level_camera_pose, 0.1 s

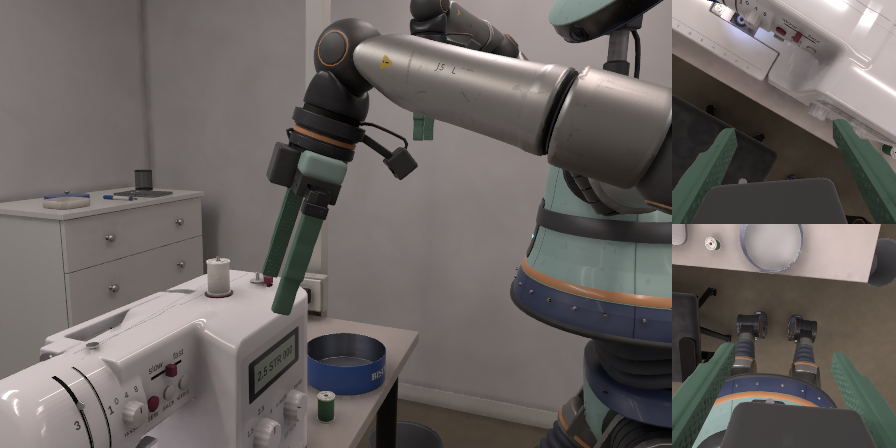R 164 -4 964, 0 100 0, 37 0 93, 80. L -57 147 495, -31 95 5, -23 -12 96, 80. Camera 488, 0 17 98, 100 -1 0
R541499491500600500537500593080 L486537374469595505477488596080

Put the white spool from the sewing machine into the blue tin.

L483539381466594505481488597080
